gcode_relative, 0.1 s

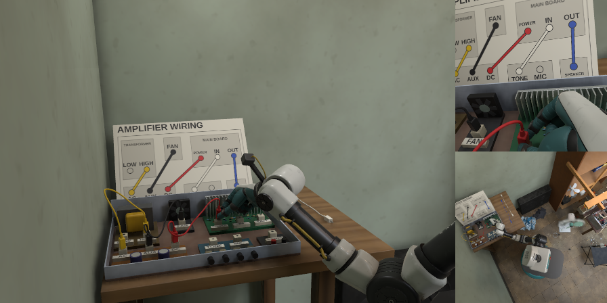R 697 -265 51, 64 34 -69, 52 -86 5, 0, tips 18 37 124, 17 58 126, 7 45 62, -10 43 56, -22 42 51. Base. Camera 212 558 440, 48 -85 -22, -87 -49 -2

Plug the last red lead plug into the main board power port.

G4 P0
